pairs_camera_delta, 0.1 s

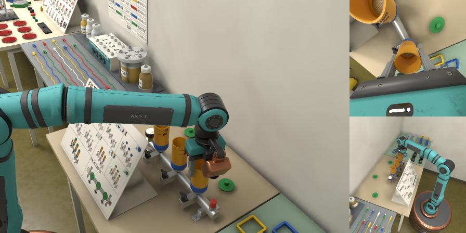R 83 166 1013, -6 79 61, 94 -15 29, 57. Base. Camera 901, 5 -79 -61

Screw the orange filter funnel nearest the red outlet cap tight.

position x=+0 y=-1 z=+0 rotation rx=-1.8 ry=+25.0 rz=+19.1 grip=-4 | base forward=+0 left=+0 turn_left=+0.0
